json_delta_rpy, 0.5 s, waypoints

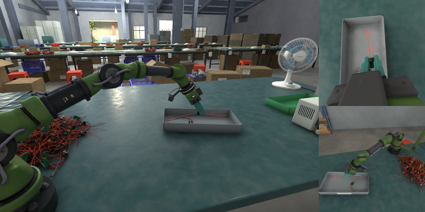R 653 -255 844, 31 -46 -84, -82 -58 1, 16. Camera -55 -455 1175, 78 48 -40, 52 -85 0

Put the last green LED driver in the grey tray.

{"arm": {"position": {"x": 0.6, "y": -3.9, "z": -33.9}, "grip": 0.12}}
